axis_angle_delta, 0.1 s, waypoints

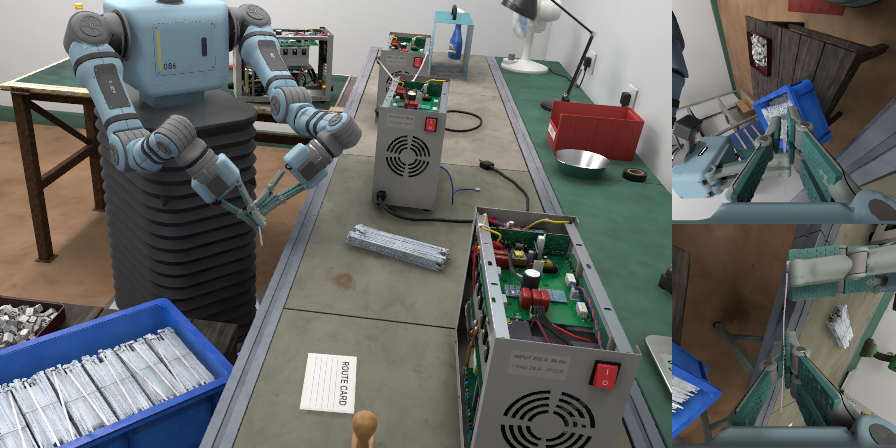R 560 -84 329, 37 54 -76, 28 71 65, 0. L 496 -29 330, -17 -76 -63, 38 54 -75, 7. Camera 1561 -694 908, -70 57 -44, 61 79 5

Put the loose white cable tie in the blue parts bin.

right position: 0.0 0.0 -0.6; rotation: -0.36 -0.93 -0.08 0.1
left position: 0.0 0.0 -0.6; rotation: 0.07 -0.24 0.97 0.3; gripper: 0.0
